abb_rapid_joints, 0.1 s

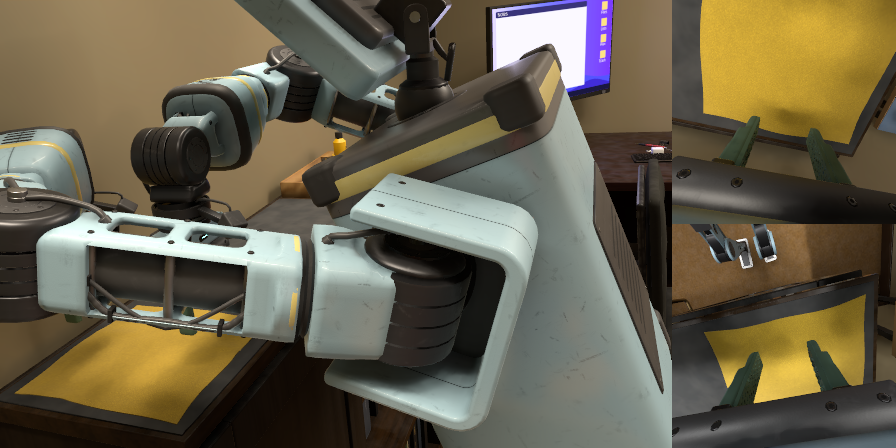R joints 137 -9 -98 87 116 -81 91, 362 135 75, 0 -1 -100, 0 100 -1, 55. L joints 126 27 -95 83 103 -93 57, 547 136 73, 0 -1 -100, -1 100 -1, 57. Torso joints 450. Base. Camera -97 729 429, 38 -87 -33, -93 -36 -10
T_ROB_R: MoveAbsJ [137.3,-9.0,-98.1,86.8,116.5,-80.5,91.5], vmax, fine, tool0;
T_ROB_R: g_MoveTo 54.6;
T_ROB_L: MoveAbsJ [125.8,26.6,-95.1,83.0,102.6,-92.7,57.0], vmax, fine, tool0;
T_ROB_L: g_MoveTo 57.0;
Set_torso [449.7];
Set_base [0.0,0.0,0.0];

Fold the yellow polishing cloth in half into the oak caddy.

T_ROB_R: MoveAbsJ [137.3,-8.8,-98.1,87.0,116.5,-80.5,91.5], vmax, fine, tool0;
T_ROB_L: MoveAbsJ [125.8,26.4,-95.1,82.8,102.6,-92.8,57.0], vmax, fine, tool0;
Set_base [-0.1,8.8,0.0];
